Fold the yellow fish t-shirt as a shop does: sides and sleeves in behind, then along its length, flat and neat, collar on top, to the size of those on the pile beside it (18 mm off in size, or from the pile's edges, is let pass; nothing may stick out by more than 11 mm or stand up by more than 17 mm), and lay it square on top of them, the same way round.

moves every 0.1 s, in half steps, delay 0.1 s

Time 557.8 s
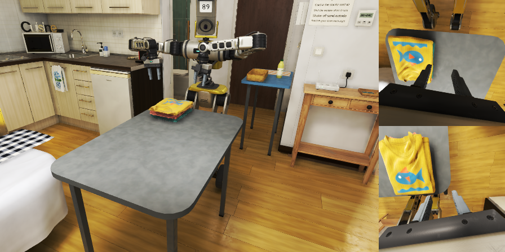C524 R446584631509599496405510530049e404537695 L518583597490599504583511446050e592519573

R487492500
R491496500
hold
hold
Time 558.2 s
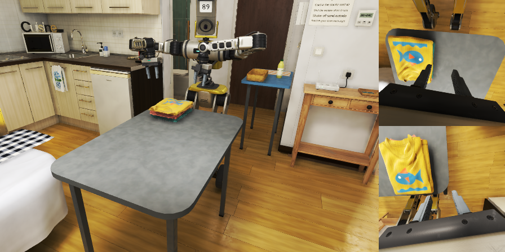C524 R444583631510599496405510529049e404537696 L518583597490599504583511446050e592519573

hold
hold
hold
hold
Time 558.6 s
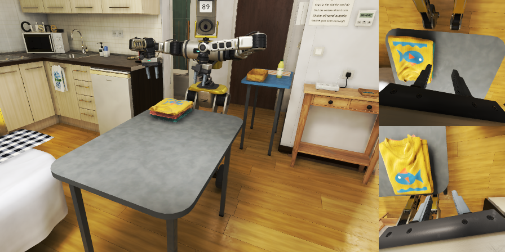C524 R444583631509599496405510529049e404537696 L518583597490599504583511446050e592519573

hold
hold
hold
hold
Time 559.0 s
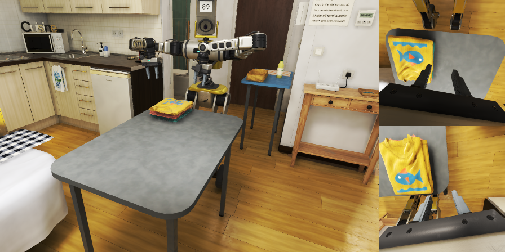C524 R444583631509599496405510529049e404537696 L518583597490599504583511446050e592519573

done
